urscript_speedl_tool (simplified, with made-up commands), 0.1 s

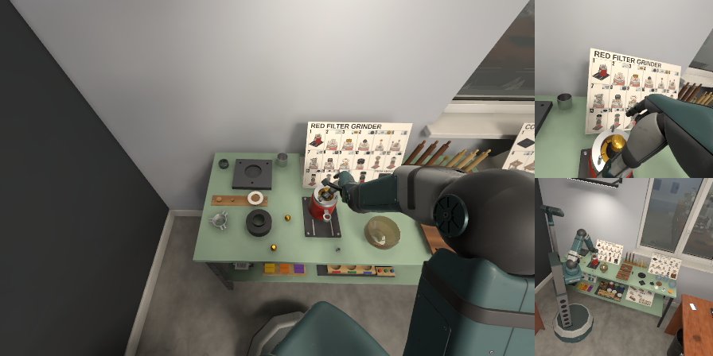R 225 675 442, -35 90 25, 58 0 81, 72, tips 15 -13 123, 16 106 124, 6 44 75. Base. Head 49 54. Camera 861, 0 81 58, 100 0 0

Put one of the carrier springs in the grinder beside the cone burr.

speedl(in_tool([0.000, 0.000, 0.000, 0.00, 0.00, 0.00]), a=5)
rq_move(69)
set_thumb([-0.009, 0.015, 0.009])
set_index([-0.009, -0.039, 0.010])
set_middle([0.000, 0.000, 0.000])
set_base([0.000, 0.000, 0.00])
set_head([0.00, 0.00])
